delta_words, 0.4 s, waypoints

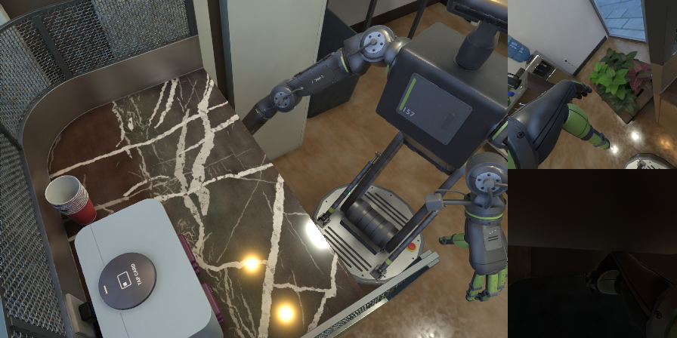R -265 1123 705, -54 56 -63, -77 -63 9, 0, tips 14 43 125, 21 49 125, 3 49 127, -12 47 122, -28 49 109. L 415 738 240, 0 100 2, -23 -2 97, 96, tips 15 13 123, 21 -106 124, 4 -106 125, -12 -107 121, -28 -104 102. Base. Camera 1822, -1 84 55, 100 1 0

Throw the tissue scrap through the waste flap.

R right 2 down 2 away 1 tipaway 0 open 30t502479499i502522501m501519499r500520500l500524500 L right 0t500501500i500500500m500500500r500500500l500500500 B500500500
